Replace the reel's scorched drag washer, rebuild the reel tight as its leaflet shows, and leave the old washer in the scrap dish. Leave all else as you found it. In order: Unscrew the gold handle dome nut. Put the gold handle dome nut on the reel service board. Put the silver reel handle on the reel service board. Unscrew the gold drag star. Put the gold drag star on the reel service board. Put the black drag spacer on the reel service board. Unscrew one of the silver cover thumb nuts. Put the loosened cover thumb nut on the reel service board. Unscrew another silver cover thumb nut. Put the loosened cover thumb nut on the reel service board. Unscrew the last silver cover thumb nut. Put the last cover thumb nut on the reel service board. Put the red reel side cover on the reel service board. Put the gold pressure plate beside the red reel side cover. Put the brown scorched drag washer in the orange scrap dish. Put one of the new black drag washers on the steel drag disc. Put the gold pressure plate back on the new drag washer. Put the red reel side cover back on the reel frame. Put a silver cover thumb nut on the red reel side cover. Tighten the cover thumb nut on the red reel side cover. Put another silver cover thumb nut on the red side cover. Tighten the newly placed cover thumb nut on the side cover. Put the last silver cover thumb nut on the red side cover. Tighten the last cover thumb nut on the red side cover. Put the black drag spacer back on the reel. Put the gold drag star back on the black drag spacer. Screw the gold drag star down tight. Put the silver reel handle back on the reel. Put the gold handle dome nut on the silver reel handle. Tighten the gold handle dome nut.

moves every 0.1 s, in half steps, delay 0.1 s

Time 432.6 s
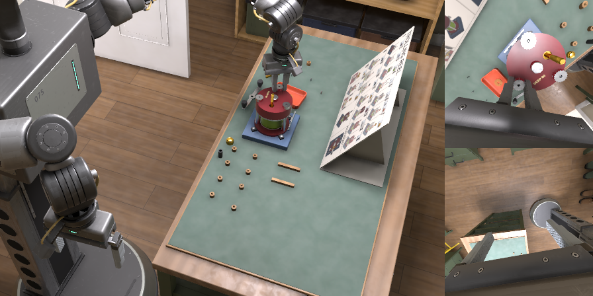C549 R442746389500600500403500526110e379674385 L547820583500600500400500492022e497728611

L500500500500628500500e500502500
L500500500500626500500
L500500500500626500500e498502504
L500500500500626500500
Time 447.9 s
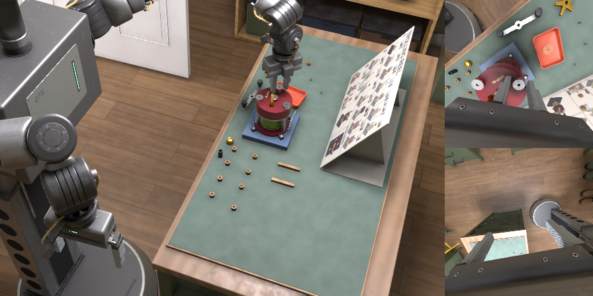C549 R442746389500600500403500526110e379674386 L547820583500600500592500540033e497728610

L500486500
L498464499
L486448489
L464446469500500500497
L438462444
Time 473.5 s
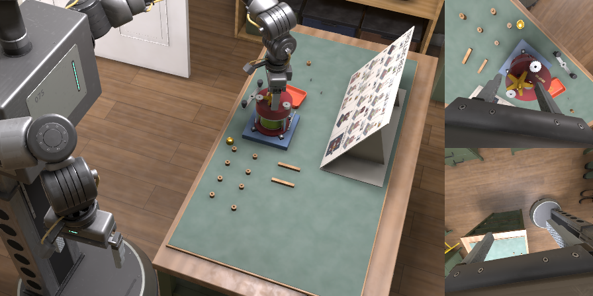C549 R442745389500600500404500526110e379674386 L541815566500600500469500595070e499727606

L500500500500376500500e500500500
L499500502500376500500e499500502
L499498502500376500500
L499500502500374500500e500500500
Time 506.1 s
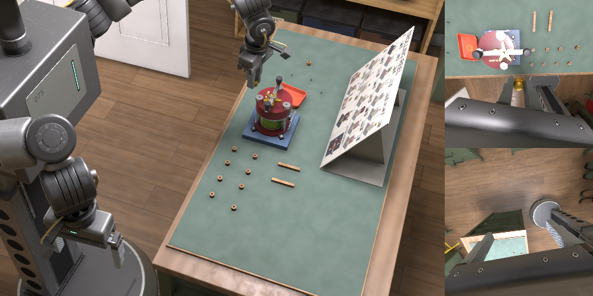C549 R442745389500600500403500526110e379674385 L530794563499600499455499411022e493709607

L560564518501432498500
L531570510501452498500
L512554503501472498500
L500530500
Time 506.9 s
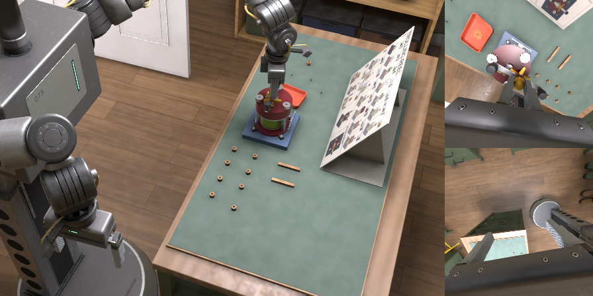C549 R442746389500600500403500526110e379674385 L541807566500600500497500400022e497718605

L500502500
L498504499
L498506499
L500508500
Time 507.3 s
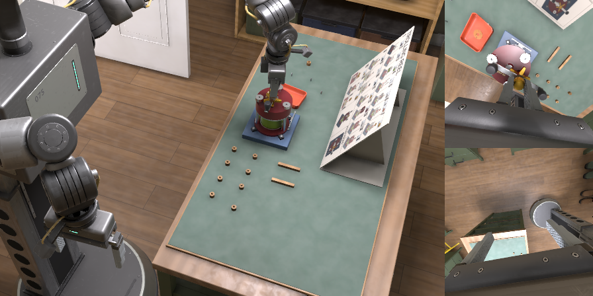C549 R442746389500600500403500526110e379674385 L541807566500600500497500400022e497719604

L500510500
L500512500
L500510500
hold
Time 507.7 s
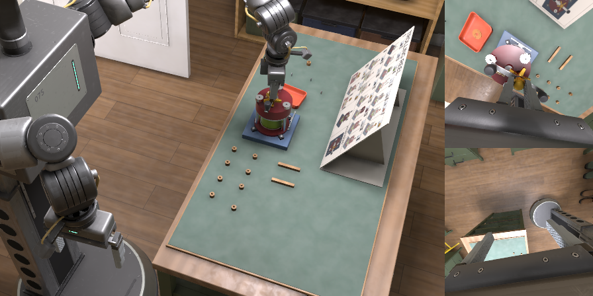C549 R442746389500600500403500526110e379674385 L541809566500600500497500400022e498720604

hold
L500502500500546500500
L500502500500594500500
L500502500498620499500
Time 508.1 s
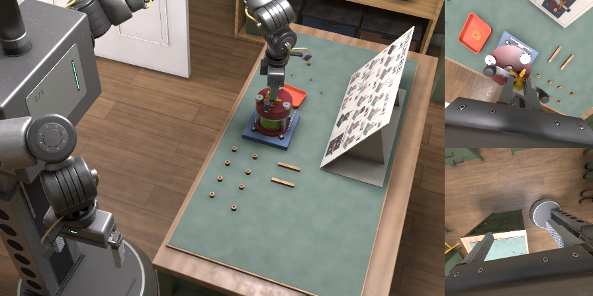C549 R442746389500600500403500526110e379674385 L541809566500600500488500401022e498720604

L500502500500622500500e499500502
L500502500500624500500
L500502500500622500500
L500502500500622500500e501500498
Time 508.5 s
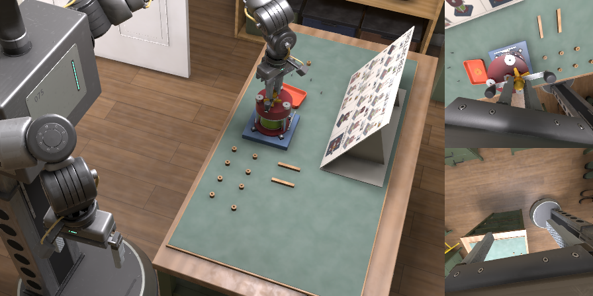C549 R442746389500600500403500526110e379674385 L541809566500600500418500443022e498719604

L500502500500622500500
L500502500500622500500e502506501
L500502500500622500500
L500502500500624500500e502506501
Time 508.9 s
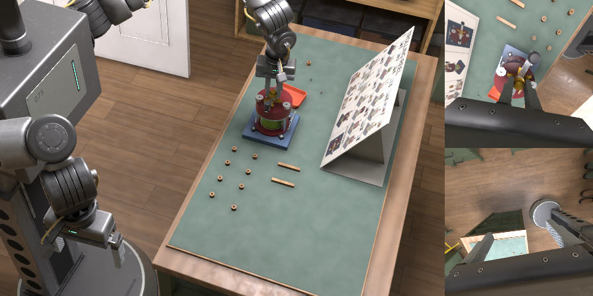C549 R442745389500600500403500526110e379674385 L541809566500600500405500532022e497719604

L500502500500624500500
L502502501500622500500e500502500
L502502501500624500500
L502502501500622500500e500502500
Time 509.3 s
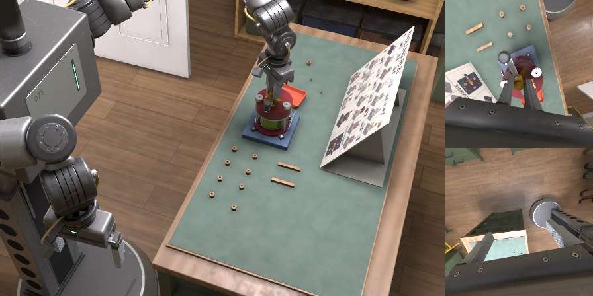C549 R442746389500600500403500526110e379674385 L540810566500600500453500588022e497719604

L502502501500622500500
L502502501500622500500
L502502501500622500500e501504503
L502500501500622500500
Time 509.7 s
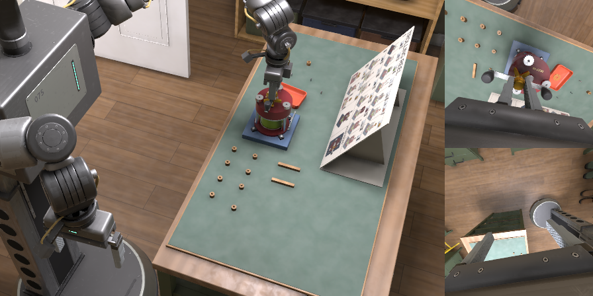C549 R442745389500600500403500526110e379674386 L540810566500600500534500594022e497718603

L502500501500622500500e500506504
L501500498500622500500
L501500498498622499500
L501500498498622499500e499500502
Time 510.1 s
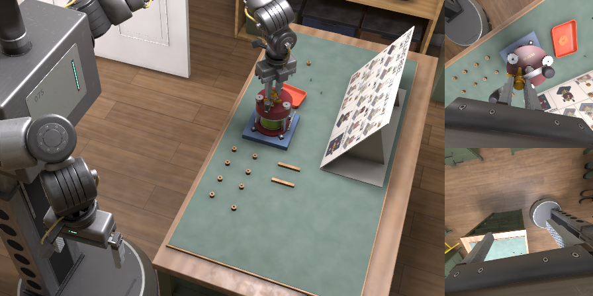C549 R442746389500600500403500526110e379674385 L541810566500600500593500537022e498719604

L501500498500622500500
L501500498500622500500
L501500498500614500511
L500500500500576500500
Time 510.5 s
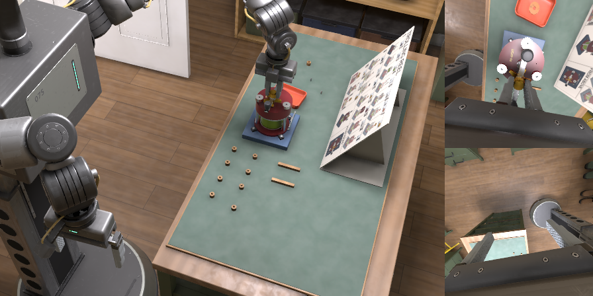C549 R442745389500600500403500526110e379674385 L541810566500600500590500456022e497717603

L500500500500532500500
hold
hold
hold
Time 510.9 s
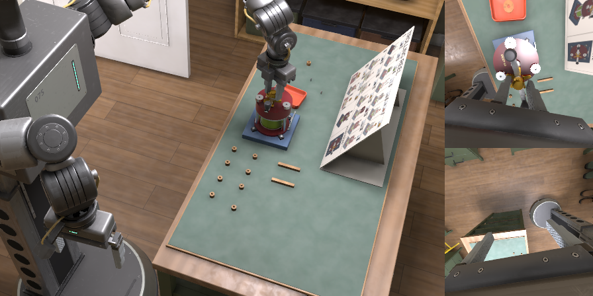C549 R442746389500600500403500526110e379674385 L541810566500600500570500428033e497716603

hold
L500500500500452500500
L500500500500402500500
L500500500500376500500
L500500500500374500500
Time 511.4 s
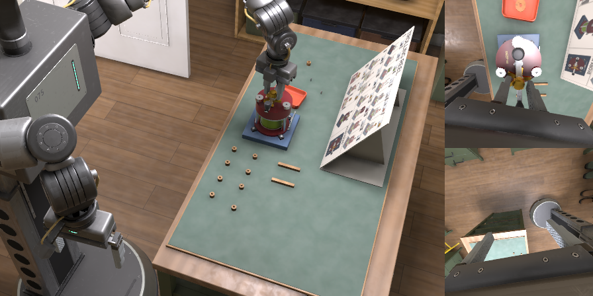C549 R442746389500600500403500526110e379674385 L541810566500600500588500453033e497718603

L500500500500374500500
L500500500500372500500
L500500500500372500500e501514507
L498500499500372500500
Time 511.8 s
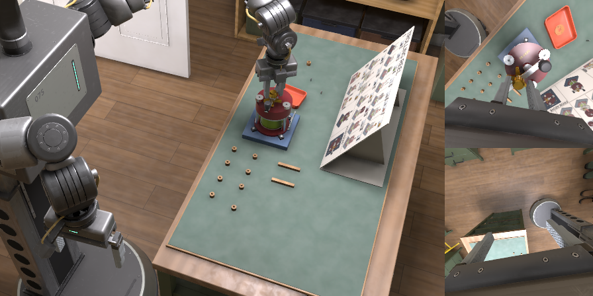C549 R442746389500600500403500526110e379674385 L541810566500600500593500537033e498722605

L500500500500372500500e500500500
L500500500500372500500
L500500500500372500500e499494497
L498500499500372500500
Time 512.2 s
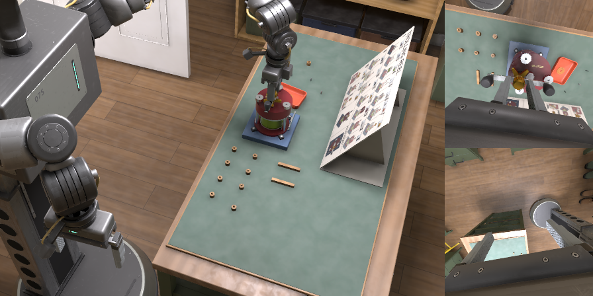C549 R442746389500600500403500526110e379674385 L541810566500600500530500595033e498723606

L498500499500374500500e501500498
L500500500500372500500e499492497
L499500502500372500500
L500498500500374500500e501498498
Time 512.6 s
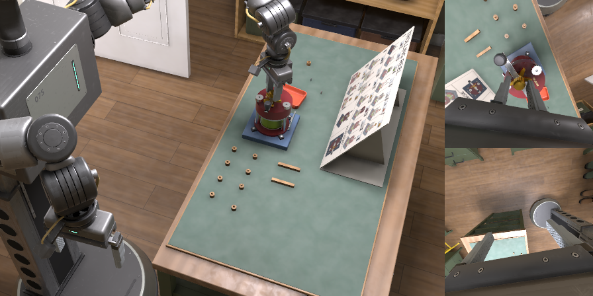C549 R442745389500600500403500526110e379674386 L541810566500600500437500577033e498723606

L500500500499372502500e501500498
L500498500499372502500
L500500500500374500500e501500498
L500500500502372501500
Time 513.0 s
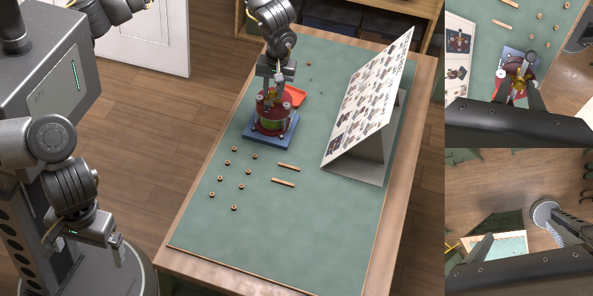C549 R442746389500600500403500526110e379674385 L541810566500600499401500512033e498723606

L500500500500372500500e501498498
L497500501500372500500e500498500
L497500501500372500500
L498500499500372500500e501500498
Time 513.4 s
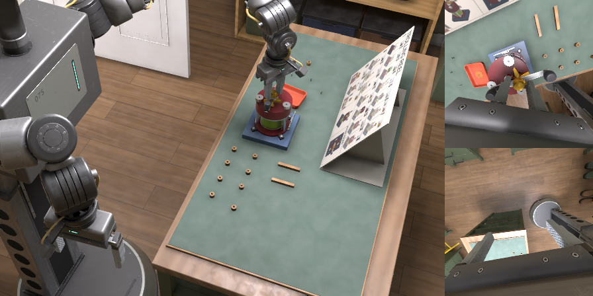C549 R442746389500600500403500526110e379674385 L541810566500600500435500424033e498723606

L500500500500374500500e498494499
L500498500500380500480
L500498500500420500500
hold
